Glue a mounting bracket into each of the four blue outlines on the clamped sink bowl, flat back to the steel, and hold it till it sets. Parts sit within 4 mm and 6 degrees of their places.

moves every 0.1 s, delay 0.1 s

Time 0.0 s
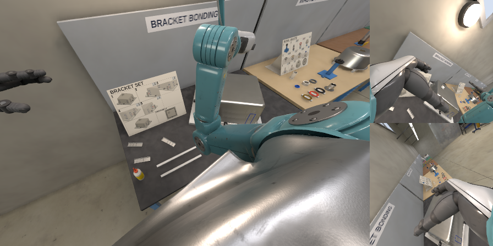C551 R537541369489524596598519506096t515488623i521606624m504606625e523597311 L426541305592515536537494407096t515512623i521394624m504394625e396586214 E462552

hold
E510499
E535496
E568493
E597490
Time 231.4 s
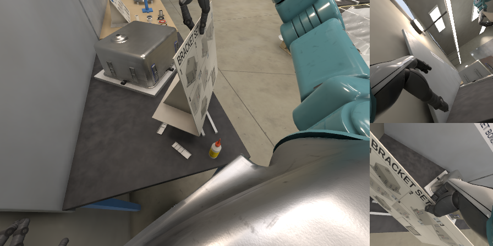C554 R510542365527596501406526521000t514540624i518552625m504552625e572532339 L422597243481540590527590465096t515510624i521396625m504395625e459571131 E465555

R483502478499495501500
R484501478500493501500
R483501478500492500500
R484501478500491500500
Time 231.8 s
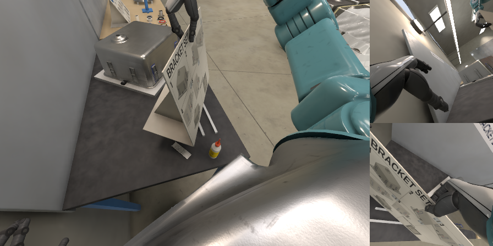C554 R502544355526596503404526513000t514540624i518552625m504552625e568532340 L422597243481540590527590465096t515510624i521396625m504395625e459571131 E465555

R484501478500491500500
R485501479500490500500
R484501480499490500500
R483501481499490500500
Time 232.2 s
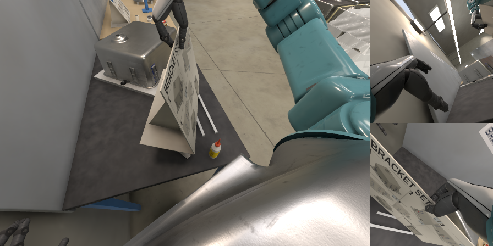C554 R495545346526596507403526499000t514540624i518552625m504552625e563532341 L422597243481540590527590465096t515510624i521396625m504395625e459571131 E465555

R482501482500491500500
R480502483500492500500
R479502484500492500500
R477502485500493500500
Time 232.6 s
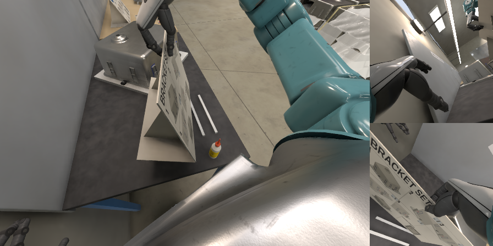C554 R487546339525596510404526486000t514540624i518552625m504552625e555533342 L422597243481540590527590465096t515510624i521396625m504395625e459571131 E465555

R475502487500494500500
R472503488500495500500
R470503488500496500500
R469503488500496501500e474495497
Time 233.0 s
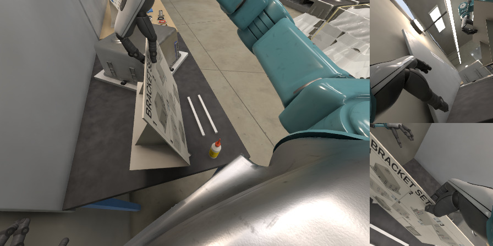C554 R476547333524596512406526478000t514540624i518552625m504552625e544532342 L422597243481540590527590465096t515510624i521396625m504395625e459571131 E465555

R468503489500496501500
R467503490500496500500
R466504491500496500500
R467505492
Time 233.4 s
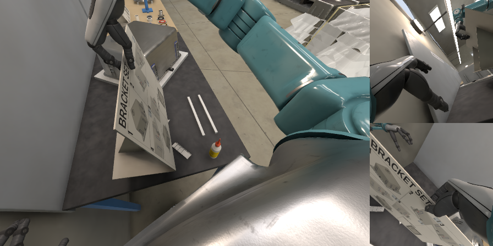C554 R462549329524596513408526472000t514540624i518552625m504552625e531531339 L422597243481540590527590465096t515510624i521396625m504395625e459571131 E465555

R468506494500498501500
R468507496501498501500
R468508499501498500500
R469509503500498500500
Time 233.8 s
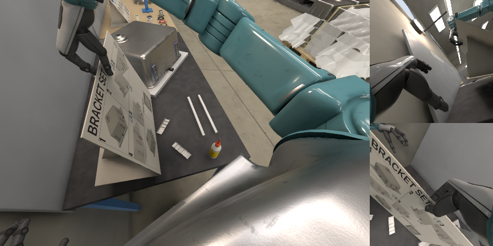C554 R447552327523596514408526469000t514540624i518552625m504552625e519530335 L422597243481540589527590465096t515510624i521396625m504395625e459571131 E465555

R470511507
R474511508501499501500
R479509507
R485506506
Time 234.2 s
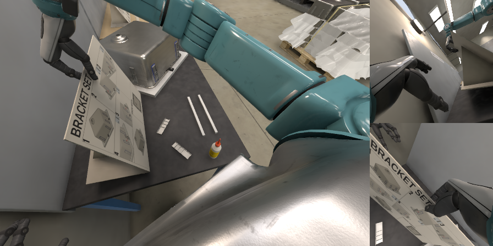C554 R436556329523596514409526468000t514540624i518552625m504552625e512531331 L422597243481540589527590465096t515510624i521396625m504395625e459571131 E465555

R490504504
hold
hold
hold
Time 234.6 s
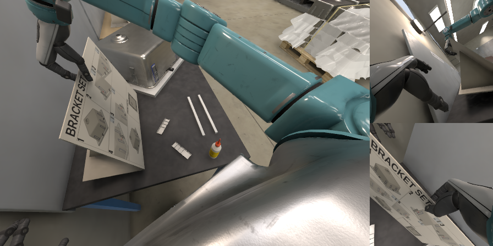C554 R432558331522596515409526468000t514540624i518552625m504552625e508530328 L422597243481540590527590465096t515510624i521396625m504395625e459571131 E465555

hold
R500503500
R499506500
R498507500
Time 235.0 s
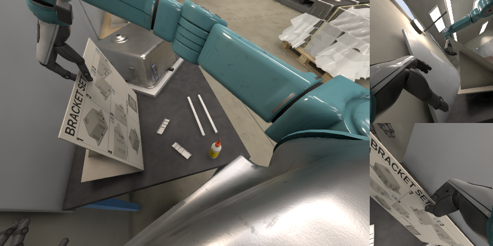C554 R432559331522596515409526468000t514540624i518552625m504552625e508531328 L422597243481540590527590465096t515510624i521396625m504395625e459571131 E465555

R495507498
R490508497
R486507496
R484507495
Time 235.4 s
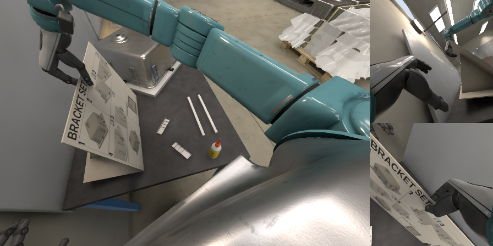C554 R429563330522596515409526468000t514540624i518552625m504552625e505532326 L422597243481540590527590465096t515510624i521396625m504395625e459571131 E465555

R483508494e486494488
R483508495e488491488
R484508496e487493487
R486508497500500500500t501523489i501482491m501493496e488496487
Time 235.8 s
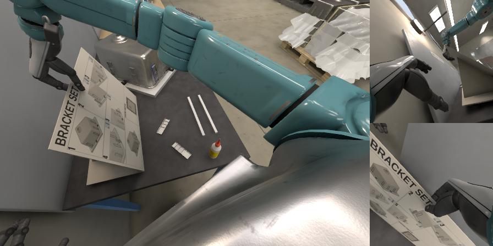C554 R421566328522596515409526468000t514540624i518552625m504552625e499530320 L422597243481540590527590465096t515510624i521396625m504395625e459571131 E465555

R488507497e488497487
R491506497e493498491
R494503498e495497494
R497502500t501522490i499483492m500492495
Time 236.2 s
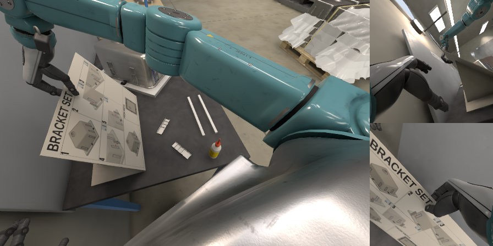C554 R417569327523596515409526468000t514541623i521553625m504553625e495528316 L422597243481540590527590465096t515510624i521396625m504395625e459571131 E465555

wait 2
Rt501517493i500487494m501494497
Rt500506498i500495498m501498499
Rt500499500i500501500m500501500
Rt500499500i499501500m500501500
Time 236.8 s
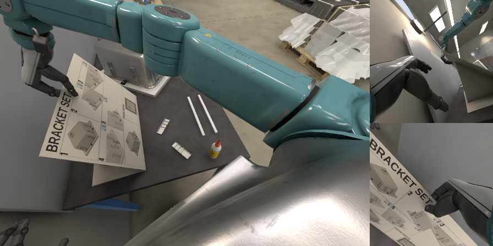C554 R416569327522596515409526468000t515539624i521554625m504554625e494528316 L422597243481540590527590465096t515510624i521396625m504395625e459571131 E465555

Rt500499500i499502500m500502500
Rt500498500i500502500m500502500
Rt500495500i500506500m500506500
Rt500487500i500511500m500511500
Rt500484500i500515500m500515500
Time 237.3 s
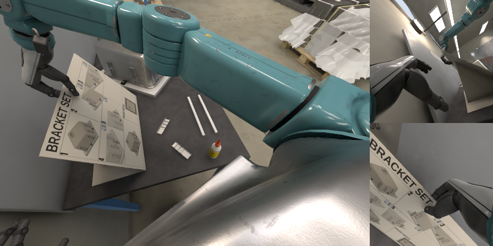C554 R416569327522596515409526468009t514535624i520558625m503559625e495528316 L422597243481540590527590465096t515510624i521396625m504395625e459571131 E465555

Rt500482500i501517500m501516500
Rt501484500i501516500m501515500
Rt501490500m500511500
Rm500506500
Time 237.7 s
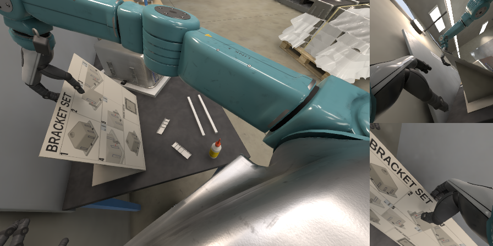C554 R416569327522596515409526468049t515514624i521579626m504578625e495528316 L422597243481540590527590465096t515510624i521396625m504395625e459571131 E465555

Ri500502500
hold
hold
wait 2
R499492499499500504500
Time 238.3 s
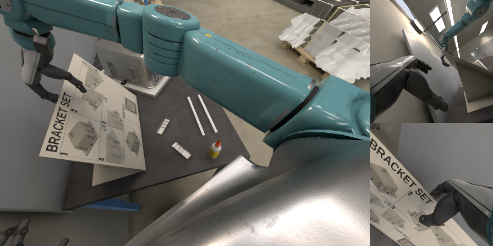C554 R416569327522596515409526468056t515511624i521582626m504582625e495528316 L422597243481540590527590465096t515510624i521396625m504395625e459571131 E465555

R499484499498500508500
R501477501497500511500e520494519
R503473501496500512500e522493520
R507471502496500513500
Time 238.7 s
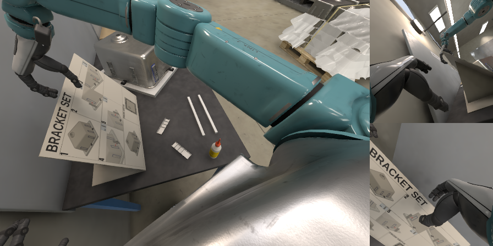C554 R416560327508599511406511467056t515511624i521582626m504582625e502526323 L422597243481540590527590465096t515510624i521396625m504395625e459571131 E465555

R512473505496500514500
R523477514497500519500
R533483521498501525500
R539494524499503527500
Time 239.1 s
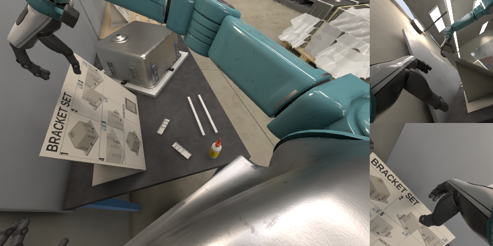C554 R424550332479598508407483467056t515511624i521582626m504582625e522531336 L422597242481540590527590465096t515510624i521396625m504395625e459571131 E465555

R541505523498504527500e575539521
R541516522497506526500e576543510 L499500500
R543525522496509525500e574544499
R543533521494511523500e571542489
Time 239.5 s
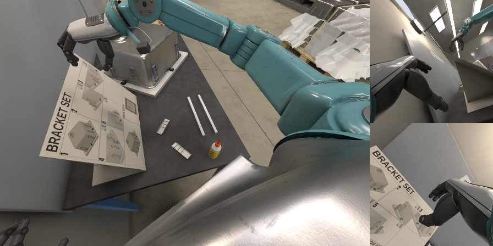C554 R440555341444583509418447477056t515511624i521582626m504582625e555549341 L422597243481540590527590465096t515510624i521396625m504395625e459571131 E465555

R543537520493511521500
R541539519493512518500
R539540519492514515500
R537540517491514511500
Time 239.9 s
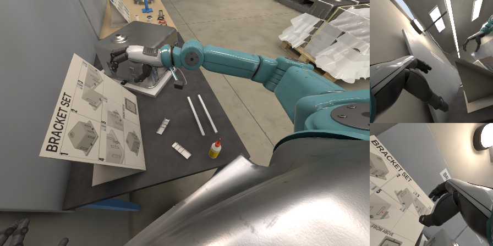C554 R458570350425565514434425498056t515511624i521582626m504582625e580562332 L422597243481540590527590465096t515510624i521396625m504395625e459571131 E465555

R534537515491514507500e529532470
R531533514491514503500e520541465
R529531514490514500500
R530530515490517496500
